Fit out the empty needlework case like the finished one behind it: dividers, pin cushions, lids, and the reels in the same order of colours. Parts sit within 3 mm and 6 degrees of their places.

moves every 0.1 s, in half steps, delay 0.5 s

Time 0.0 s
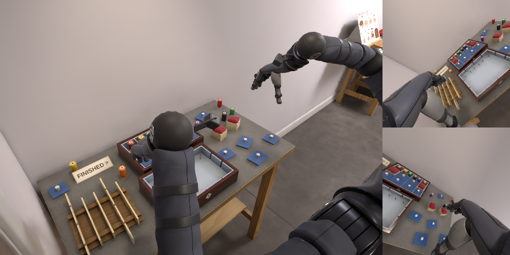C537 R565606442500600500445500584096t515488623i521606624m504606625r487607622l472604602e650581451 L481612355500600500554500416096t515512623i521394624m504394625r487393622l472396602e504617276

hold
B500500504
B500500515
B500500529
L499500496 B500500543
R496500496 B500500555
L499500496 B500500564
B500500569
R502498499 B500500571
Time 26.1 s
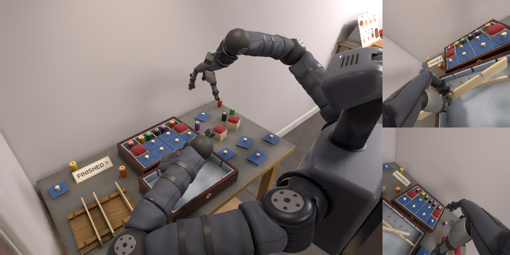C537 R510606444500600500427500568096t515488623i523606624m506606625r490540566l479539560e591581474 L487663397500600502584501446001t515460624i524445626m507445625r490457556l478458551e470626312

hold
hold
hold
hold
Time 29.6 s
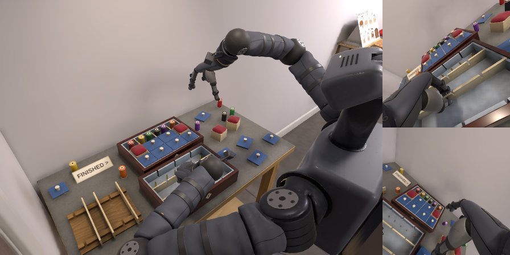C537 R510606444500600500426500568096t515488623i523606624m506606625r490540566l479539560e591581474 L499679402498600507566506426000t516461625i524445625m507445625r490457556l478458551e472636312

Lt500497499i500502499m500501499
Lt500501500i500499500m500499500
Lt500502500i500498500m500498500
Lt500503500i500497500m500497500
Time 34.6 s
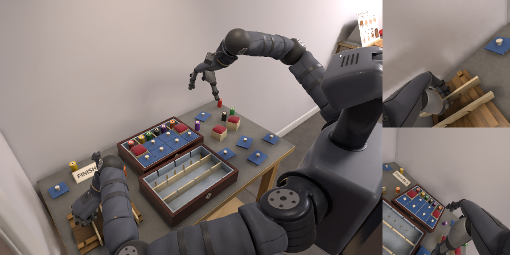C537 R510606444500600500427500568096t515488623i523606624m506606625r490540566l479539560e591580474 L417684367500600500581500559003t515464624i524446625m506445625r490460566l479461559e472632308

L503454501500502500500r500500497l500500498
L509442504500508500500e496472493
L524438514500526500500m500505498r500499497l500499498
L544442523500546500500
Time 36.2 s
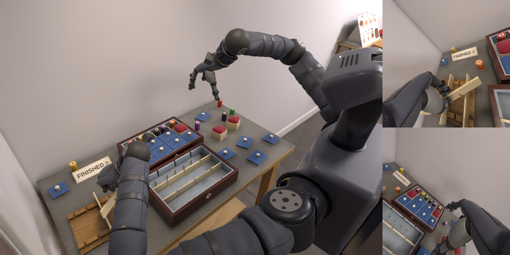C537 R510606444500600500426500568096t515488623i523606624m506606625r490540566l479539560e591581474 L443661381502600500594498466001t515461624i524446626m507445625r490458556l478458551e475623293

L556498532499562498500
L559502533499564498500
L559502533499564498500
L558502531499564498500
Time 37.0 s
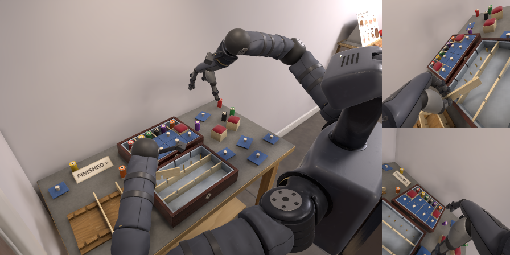C537 R510606444500600500427500568096t515488623i523606624m506606625r490540566l479539560e591580474 L468659395504600497526496403001t515461624i524446626m507445625r490458556l478458551e475623293

L558512531500562500500
L557514530498560501500
L550518526498552501500
L538520522500540500500
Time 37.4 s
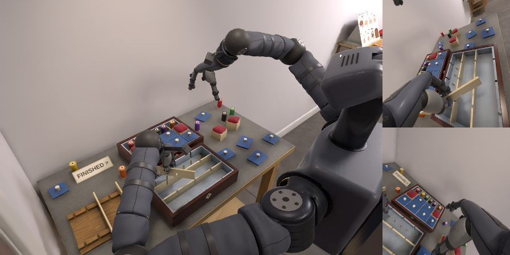C537 R510606444500600500427500568096t515488623i523606624m506606625r490540566l479539560e591580474 L481660402503600495478495403001t515461624i524446626m507445625r490458556l478458551e472625302

L523518512499526498500t502489496m499506497r500499499
L512514505500514500500
L505508501
hold
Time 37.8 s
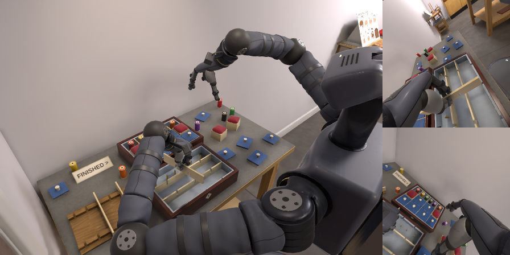C537 R510606444500600500427500568096t515488623i523606624m506606625r490540566l479539560e591580474 L494662409500600493436494423001t515461624i524446626m507445625r490458556l478458551e470629317

hold
hold
hold
L499504498506496490500
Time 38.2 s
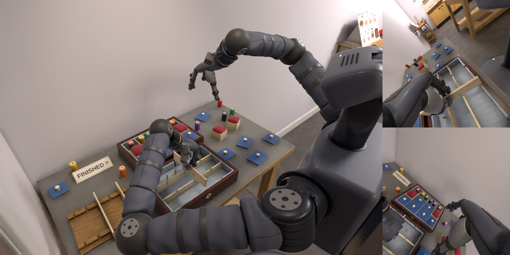C537 R510606444500600500427500568096t515488623i523606624m506606625r490540566l479539560e591580474 L498666411499600493424494435001t515461624i524446626m506445625r490457556l478458551e470632325

L499508498510494481500
L498512497505496485500
L499516498
L499512503499500498500
L500508504
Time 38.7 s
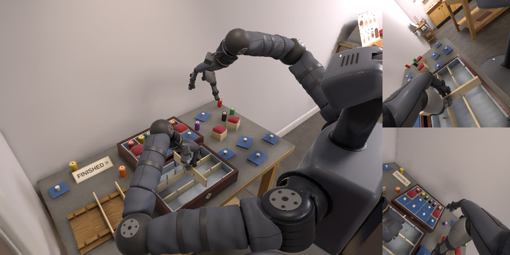C537 R510606444500600500427500568096t515488623i523606624m506606625r490540566l479539560e591580474 L498666411500600494424496435001t515461624i524446626m506446625r490457556l478458551e470632324

hold
hold
hold
hold
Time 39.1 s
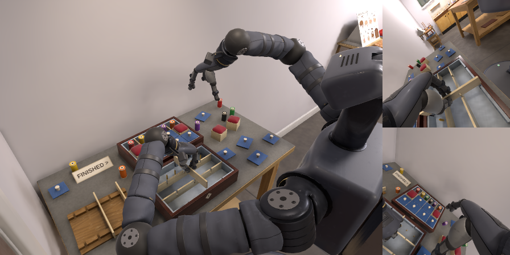C537 R510606444500600500427500568096t515488623i523606624m506606625r490540566l479539560e591580474 L498669411509600497426504433001t515461624i524446626m506446625r490457556l478458551e471635321

hold
L498500501500502500500
L494500501
L497502499503502501500
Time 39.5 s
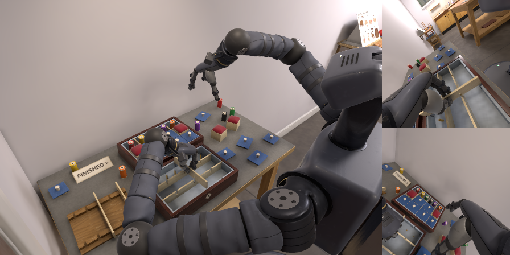C537 R510606444500600500427500568096t515488623i523606624m506606625r490540566l479539560e591580474 L498670411509600497426505433001t515461624i524446626m506446625r490457556l478458551e471636321

L501506497506502503500t502490497i498507497e499496491
L502508496507500505500
L504510495505500504500
L503516498502500503500
L502520499
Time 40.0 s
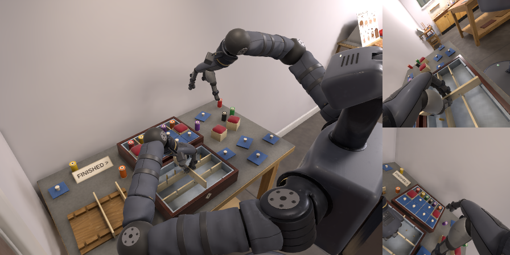C537 R510606444500600500427500568096t515488623i523606624m506606625r490540566l479539560e591580474 L498670411509600497425505434001t515461624i524446626m506446625r490457556l478458551e471636322

L502524499
L501526497
L499524498
L499518498
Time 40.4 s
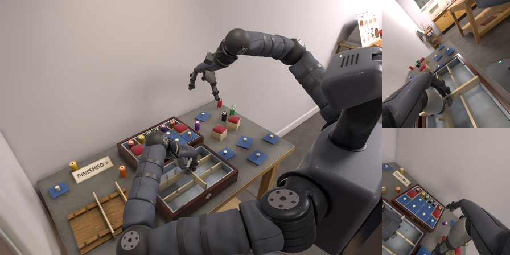C537 R510606444500600500426500568096t515488623i523606624m506606625r490540566l479539560e591580474 L498672411506600501425505434001t515462624i523447625m506446625r490457556l478458551e471636319

L500510500
hold
hold
hold
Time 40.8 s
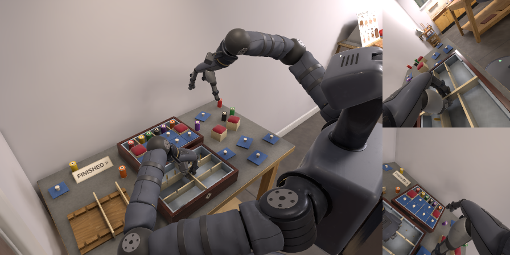C537 R510606444500600500427500568096t515488623i523606624m506606625r490540566l479539560e591580474 L498677411505600501425505434001t515462624i523447625m506446624r490457556l478458551e471638319

hold
Lt501494498i499503499m500502499
L499498498500502500500t500499500i500500501m500501500
Lt500502500i500499500m500499500
Lt500503500i500498499m500498500
Lt500504500i500497499m500496500
L500496500t500506500i500491500m500493500r500501502l500501501
L502484499t500505500i500493500r500503503l500500503
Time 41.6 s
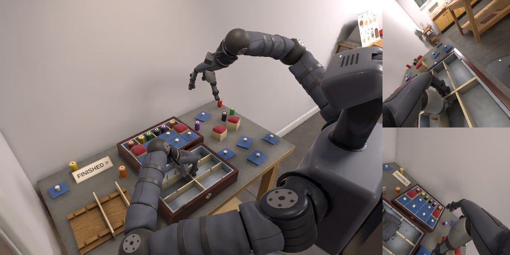C537 R510606444500600500427500568096t515488623i523606624m506606625r490540566l479539560e591580474 L498679411505600501425505434001t515462624i523446625m506446624r490457556l478458551e472639319

L499472498m500496500r500502506l500501503
L484458493r500501504l501502506
L465450483t500501500
L439460466500502500500m500499500r500500502l500500503
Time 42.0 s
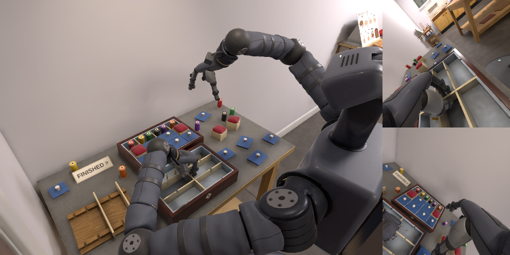C537 R510606444500600500427500568096t515488623i523606624m506606625r490540566l479539560e591580474 L498679411505600501424505435007t515465624i523443625m506443625r490457556l478458551e472639319

L416472454499504503500t500499500r500500505l501500503
L405484451t500495499i500501500m500502500r500500503l501500501e500476468
L405490451499502503500t500498500i500502500r500500503l501501501
L405494451499504503500t500497500m500501500r500500501
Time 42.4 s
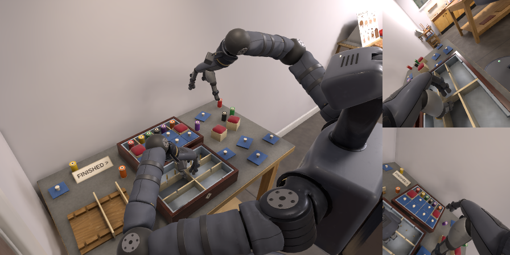C537 R510606444500600500427500568096t515488623i523606624m506606625r490540566l479539560e591580474 L498675410505600501424505435017t515469624i523437625m506437625r490460560l478459554e471636318

L405498451t500501500
L405504451498502501500t500501500
L404506450498502504500
L405508451498504504500
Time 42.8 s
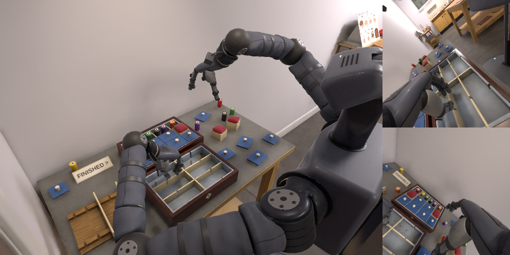C537 R510606444500600500427500568096t515488623i523606624m506606625r490540566l479539560e591581474 L483666403504600501423504436018t515469624i523436625m506436625r490460565l479460559e471632312

L406510453499504503500e494488522
L409516456e494490529
L417520456498502504500e494490534
L433524465
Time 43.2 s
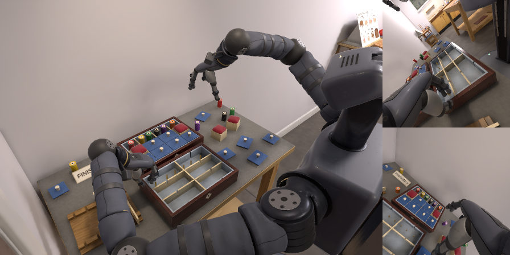C537 R510606444500600500427500568096t515488623i523606624m506606625r490540566l479539560e591581474 L459666390503600501422503438014t515467624i523438625m506438625r490460566l479461560e471630309

L448524475498502504500
L469522486
L487516494
L496508498
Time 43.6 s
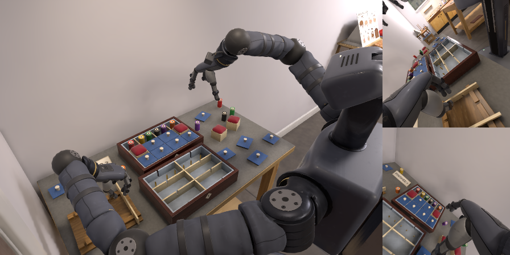C537 R510606444500600500427500568096t515488623i523606624m506606625r490540566l479539560e591580474 L438668380502600501420502439015t515468624i523438625m506438625r490460566l479461560e470628314

L500504500
hold
hold
hold
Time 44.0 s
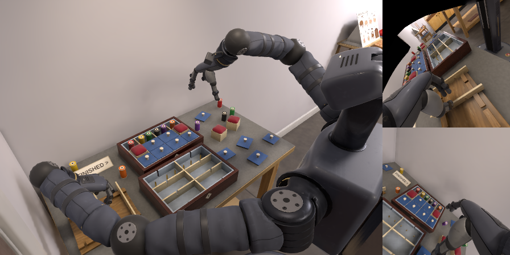C537 R510606444500600500427500568096t515488623i523606624m506606625r490540566l479539560e591581474 L426673374501600500420501441015t515468624i523438625m506438625r490460566l479461560e469628321

L498510501
L498522501
L499532503
L500536500t500497500i500503500m500504500
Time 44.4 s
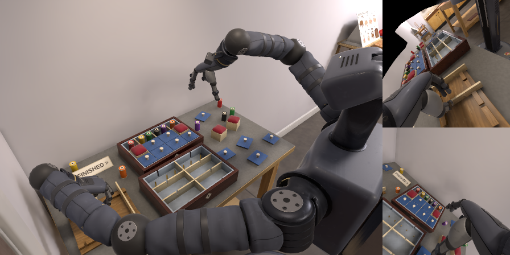C537 R510606444500600500427500568096t515488623i523606624m506606625r490540566l479539560e591581474 L426675373500600500420500441015t515468624i523438625m506438625r490460566l479461560e469628322

L500530500t500496500i500504500
L500520500i500504500m500504500
Lt500496500i500504500m500504500
Li500504500m500504500
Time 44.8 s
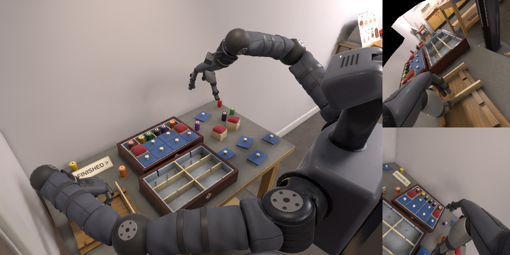C537 R510606444500600500427500568096t515488623i523606624m506606625r490540566l479539560e591581474 L425676373500600500420500441015t515468624i523438625m506438625r490460566l479461560e469629322

Lt500496500i500505500m500505500
Lt500501500i500505500m500505500
Lt500498499i500501499m500500499
Lt501492497i499502498m500501498r500500498l500500499
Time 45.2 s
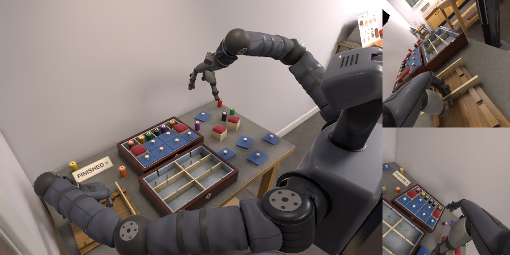C537 R510606444500600500427500568096t515488623i523606624m506606625r490540566l479539560e591581474 L425684374500600500420500441008t515465624i523442625m506441625r490460566l479461560e470631323

Lt501487496i499503498m500502498r500500497l500500497
Lm500504498r500500497l501500497
L503498501i499505498r500500497
L503486501t501491497m500505498r500500497l501499497
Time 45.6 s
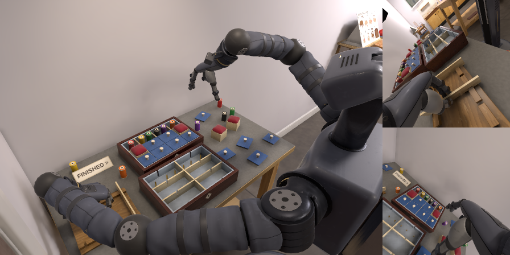C537 R510606444500600500427500568096t515488623i523606624m506606625r490540566l479539560e591581474 L425684374500600500420500441002t515463625i524446626m506446626r490460566l479461560e470632323

L500472500r500500497
L504460502r500500497l500500498
L513454506r500499497l500500498
L540456516
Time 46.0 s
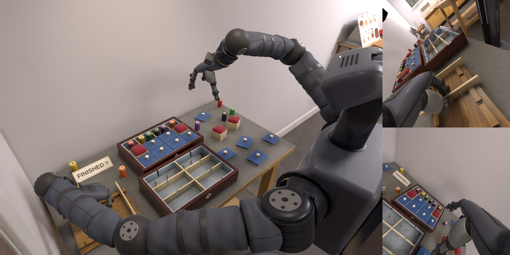C537 R510606444500600500427500568096t515488623i523606624m506606625r490540566l479539560e591581474 L425684374500600500420500441001t515461624i524445625m506445625r490460564l479461558e470632323

L567460528498498501500e505494446
L585468534497496502500r500499498l500499499e507494445
L592470539496496500500
L596474541496496500500
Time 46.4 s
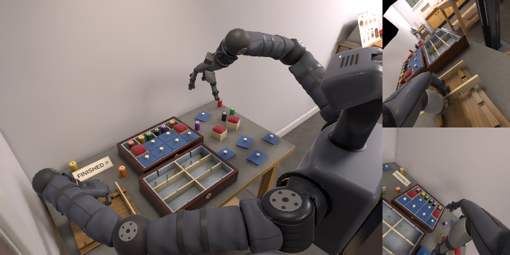C537 R510606444500600500427500568096t515488623i523606624m506606625r490540566l479539560e591581474 L426678374500600500420500441001t515461624i524445625m507445625r490460560l479460554e469630322

L597476543497496499500r499499499l500499499
L599480542497496499500
L596484541497496499500
L592490539497496499500e499498505
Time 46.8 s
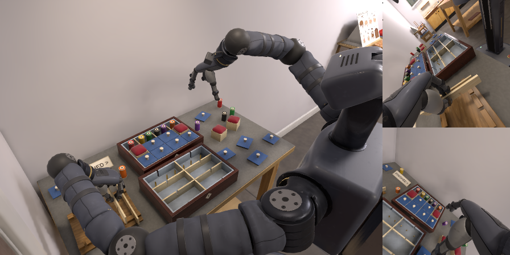C537 R510606444500600500426500568096t515488623i523606624m506606625r490540566l479539560e591580474 L438670379499600498420498440001t515461624i524445625m507445625r490459558l479460552e470628312

L587496537497496499500e497496511
L571502530497496499500
L554510524
L531516514
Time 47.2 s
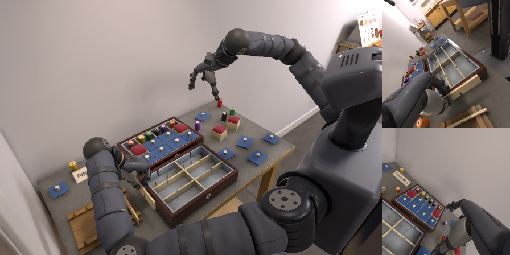C537 R510606444500600500427500568096t515488623i523606624m506606625r490540566l479539560e591580474 L457665387498600495422496438001t515461624i524445625m507445625r490458556l478459551e471629309

L515514505500500500500
L505508501
hold
hold
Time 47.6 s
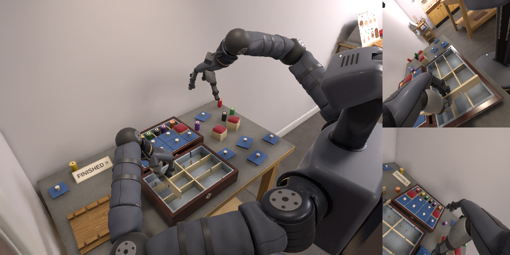C537 R510606444500600500427500568096t515488623i523606624m506606625r490540566l479539560e591580474 L476663395498600492424494436001t515461624i524445625m507445625r490458556l478458551e470628311

hold
hold
L496506498508498493500
L495512496514498485500
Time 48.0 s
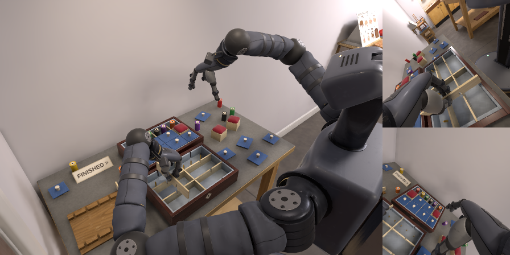C537 R510606444500600500426500568096t515488623i523606624m506606625r490540566l479539560e591580474 L482666398498600492424493435001t515461624i524445625m507445625r490458556l478458551e471630312

L496514498509498488500
L498516501
L499512503499500498500
L501508502
hold
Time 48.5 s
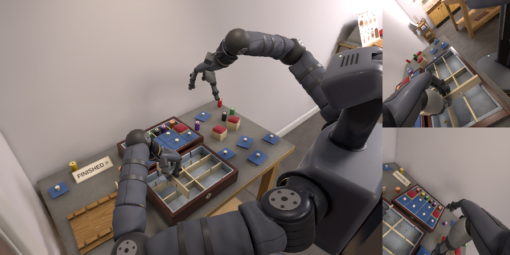C537 R510606444500600500427500568096t515488623i523606624m506606625r490540566l479539560e591580474 L482667398500600494424496435001t515461624i524445625m507445625r490458556l478458551e471631311

hold
hold
hold
hold
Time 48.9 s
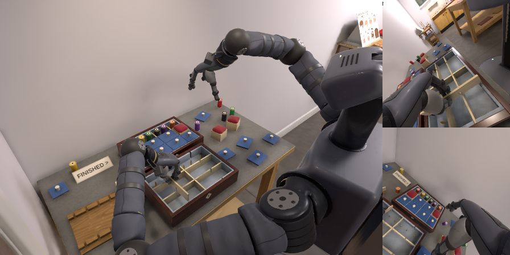C537 R510606444500600500427500568096t515488623i523606624m506606625r490540566l479539560e591580474 L482670398506600498425503434001t515461624i524445625m507445625r490458556l478458551e472633309

L498500501
L497500502
L498504501504500502500t502491497m499506497r500499500
L502506499506500506500
